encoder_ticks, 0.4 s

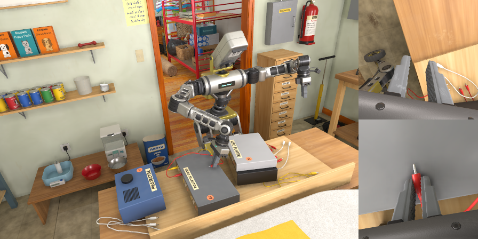R joints 99 37 -115 85 -94 86 138, 505 -282 98, -1 -34 -94, -100 2 0, 10. L joints 84 89 -57 119 -84 107 -86, 339 402 272, 16 5 -99, 88 -46 12, 24. Torso joints 397. Base. Camera 1418 -682 897, -86 23 -47, 30 95 -10
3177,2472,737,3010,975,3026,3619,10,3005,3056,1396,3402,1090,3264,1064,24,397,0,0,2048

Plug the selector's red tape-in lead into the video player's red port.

3272,2510,753,3119,936,3073,3561,0,3005,3056,1396,3403,1090,3264,1064,24,397,0,0,2048
